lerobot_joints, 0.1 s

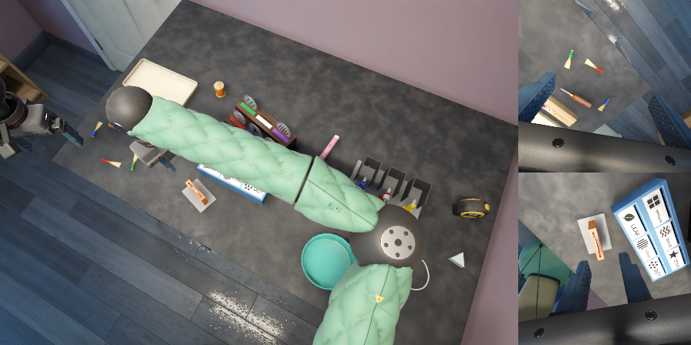R joints 106 32 -94 93 -77 102 23, 800 -107 183, -7 -14 -99, 62 -78 6, 34. L joints 111 36 -96 88 107 -97 52, 844 165 246, 0 0 -100, 0 100 0, 110. Torso joints 595. Camera 479 -299 885, 36 0 -93, -9 -100 -3
{"right_j1.pos": 105.7, "right_j2.pos": 32.1, "right_j3.pos": -93.9, "right_j4.pos": 93.4, "right_j5.pos": -77.1, "right_j6.pos": 102.3, "right_j7.pos": 23.4, "right_grip.pos": 31, "left_j1.pos": 111.5, "left_j2.pos": 36.3, "left_j3.pos": -96.4, "left_j4.pos": 88.3, "left_j5.pos": 106.7, "left_j6.pos": -96.6, "left_j7.pos": 52.1, "left_grip.pos": 100, "t1.pos": 594.7}

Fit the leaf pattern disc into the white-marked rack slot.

{"right_j1.pos": 104.6, "right_j2.pos": 30.5, "right_j3.pos": -96.9, "right_j4.pos": 89.8, "right_j5.pos": -75.6, "right_j6.pos": 102.8, "right_j7.pos": 19.8, "right_grip.pos": 31, "left_j1.pos": 111.5, "left_j2.pos": 36.3, "left_j3.pos": -96.3, "left_j4.pos": 88.4, "left_j5.pos": 106.7, "left_j6.pos": -96.6, "left_j7.pos": 52.2, "left_grip.pos": 100, "t1.pos": 594.4}
